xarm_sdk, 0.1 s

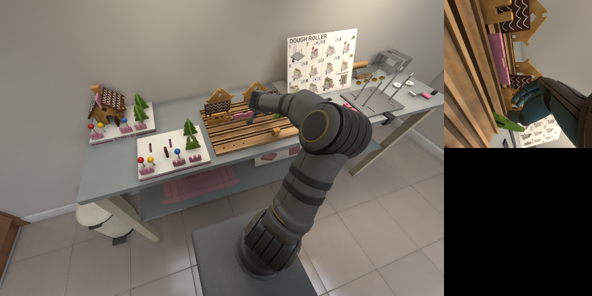R 540 -241 950, 0 -63 -77, 100 0 0, 18, tips 12 24 104, 18 55 105, 4 54 105. Base. Head -18 52. Camera 11 135 1472, 59 -19 -79, -31 -95 0
arm.set_servo_cartesian([540.5, -241.2, 949.5, -179.9, 39.3, 90.0])
arm.set_gripper_position(187)
arm.move_thumb(12.1, 24.3, 104.3)
arm.move_index(18.0, 54.9, 105.1)
arm.move_middle(3.8, 54.3, 105.2)
base.move(0.0, 0.0, 0.0)
head.move(-18.0, 52.0)

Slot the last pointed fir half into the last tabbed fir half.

arm.set_servo_cartesian([543.7, -276.3, 939.5, -180.0, 40.7, 89.7])
arm.set_gripper_position(185)
arm.move_thumb(12.3, 24.9, 104.4)
arm.move_index(18.0, 55.0, 105.1)
arm.move_middle(3.8, 54.4, 105.2)
base.move(0.1, 0.1, 0.0)
